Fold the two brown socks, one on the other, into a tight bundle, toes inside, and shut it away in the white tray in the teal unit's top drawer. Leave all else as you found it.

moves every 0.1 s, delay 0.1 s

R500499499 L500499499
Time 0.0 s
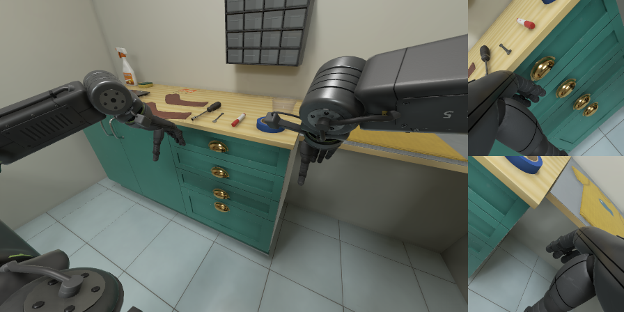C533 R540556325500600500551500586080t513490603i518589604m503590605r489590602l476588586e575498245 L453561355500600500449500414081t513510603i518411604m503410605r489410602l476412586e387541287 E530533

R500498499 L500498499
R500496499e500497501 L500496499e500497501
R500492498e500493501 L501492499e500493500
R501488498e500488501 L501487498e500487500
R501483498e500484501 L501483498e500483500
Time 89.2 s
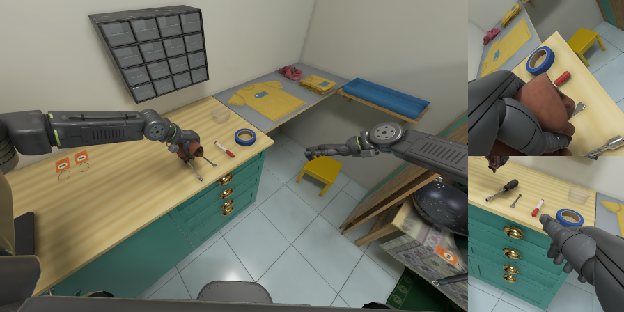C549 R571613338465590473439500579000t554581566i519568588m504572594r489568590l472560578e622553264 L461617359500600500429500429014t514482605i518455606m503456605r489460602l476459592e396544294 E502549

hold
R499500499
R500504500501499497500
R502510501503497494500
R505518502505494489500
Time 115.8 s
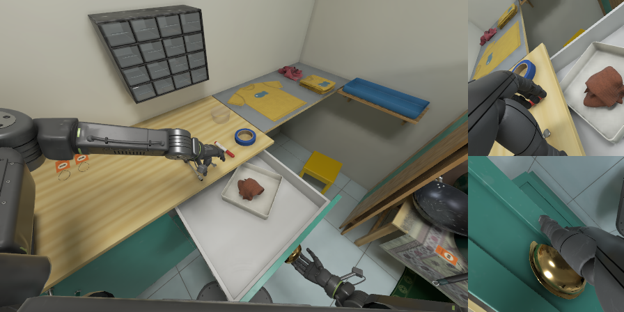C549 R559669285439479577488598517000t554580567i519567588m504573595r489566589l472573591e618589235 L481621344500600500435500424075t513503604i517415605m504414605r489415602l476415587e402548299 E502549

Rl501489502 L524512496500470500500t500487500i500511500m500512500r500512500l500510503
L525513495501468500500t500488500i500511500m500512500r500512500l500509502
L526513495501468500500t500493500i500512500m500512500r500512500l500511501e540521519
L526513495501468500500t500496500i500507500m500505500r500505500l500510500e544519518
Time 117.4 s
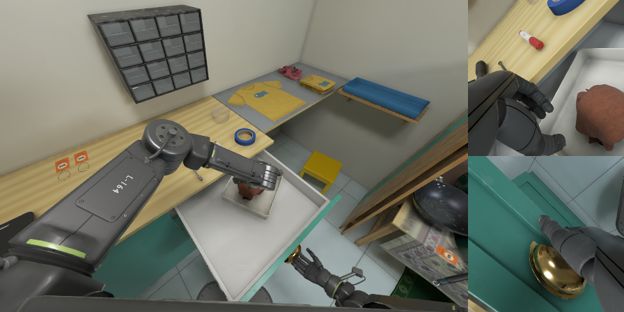C549 R559669285439479577488598517000t554580567i519567588m504573595r489566589l472574591e618589235 L512649342500600500559500419029t513481604i517440605m504440605r489439602l476437592e463565310 E502549

L506548502501492500500e520553473
L502541500501495500500e515547474
L499534499e511537477
L497528499e509529480
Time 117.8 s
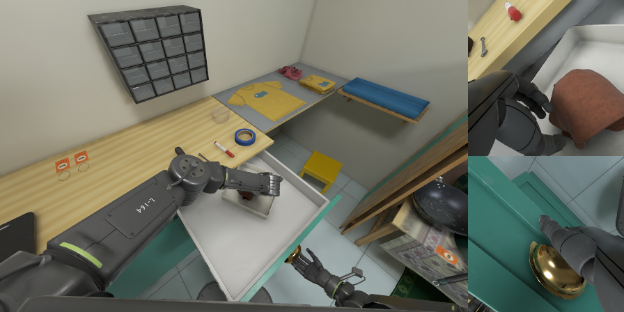C549 R559669285439480577488598517000t554580567i519567588m504573595r489566589l472574591e618589235 L515667343500600500568500427029t513482604i517440605m504440605r489439602l476437592e471583302 E502549

L497522499e508522483
L498518499e508517485
L499513498e507513488
L499509498e506509490
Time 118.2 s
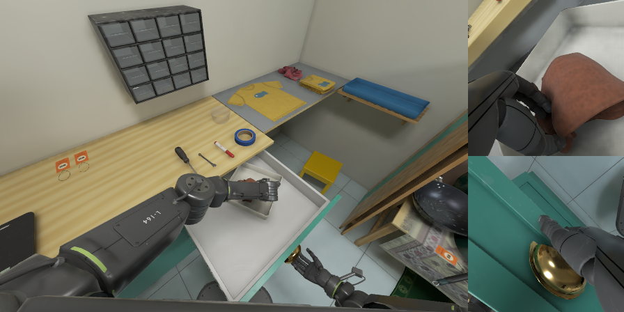C549 R559669285439480577488598517000t554580567i519567588m504573595r489566589l472574591e618589235 L515675343500600500569500427029t513482604i517440605m504440605r489439602l476437592e473592296 E502549

hold
L498502499
Li501499501
hold
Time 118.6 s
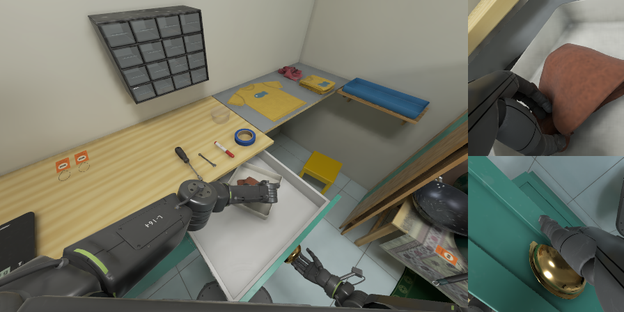C549 R559669285439479577488598517000t554580567i519567588m504573595r489566589l472574591e618589235 L515677343500600500568500427029t513482604i517440605m504440605r489439602l476437592e475594294 E502549

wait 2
L498499498t500495500i500504500m500504500r500505500l501504500
L498497498i500505500
Lt500495500i500505500m500504500r500506500l500504500
L499498499t500496500i500505500m500504500r500506500l500504500
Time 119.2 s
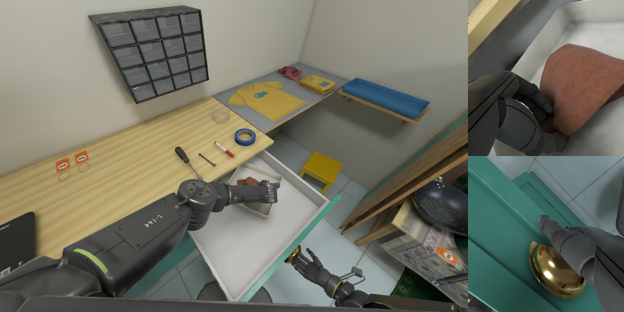C549 R559669285439479577488598517000t554580567i519567588m504573595r489566589l472574591e618589235 L515677343500600501568501427023t513478605i518443605m504443605r489443602l477440592e474594294 E502549

Lt500496500i500505500m500504500r500506500l500505500
Lt500496500i500505500m500505500r500506500l500506500
Lt500495500i500506500m500505500r500506500l500506500
Lt500495500i500506500m500505500r500506500l500506500
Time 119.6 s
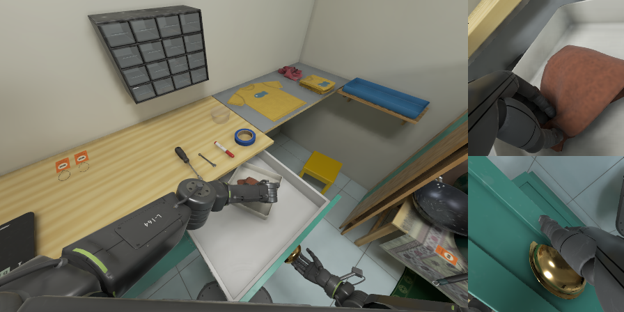C549 R559669285439480577488598517000t554580567i519567588m504573595r489566589l472574591e618589235 L515677343500600500568500427013t513474605i518449606m504448605r489450602l477446592e474594294 E502549

Lt500495500i500506500m500505500r500506500l500506500
Lt500494500i500507499m500505500r500506500l500506500
Lt500494500i500507499m500505500r501506499l500506500
L499498498t500493499i499507498m500505500l500506499
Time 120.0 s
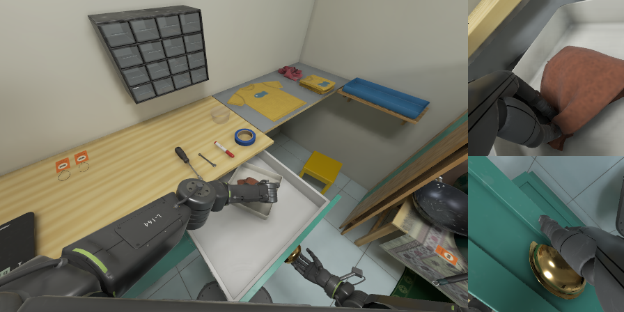C549 R559669285439480577488598517000t554580567i519567588m504573595r489566589l472574591e618589235 L515677343500600500568500427003t513470605i518454606m504454606r489458603l476454592e474594294 E502549

L499496499t500491499m500506499l501505499e498503499
L499491499501500501500t500495499i499506498m500507499r500501500
L498485500502501501500t500489497m500503498e494493508
L498480501503502502500t501482494i499509497m500505497e496481514
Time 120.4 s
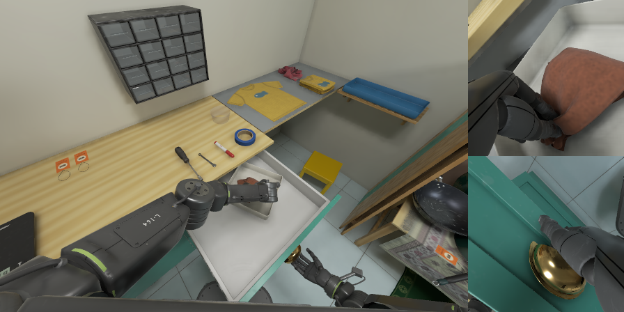C549 R559669285439480577488598517000t554580567i519567588m504573595r489566589l472574591e618589235 L515676343500600500568500427000t513469606i518456606m503457607r490462602l477460591e473594295 E502549

L495479502505505503500t502475490i498512495m500506496e495476517
L493480503506509505500t502475490i498513495e495476516
L491483504508513506500e491481514
L489486505509516507500
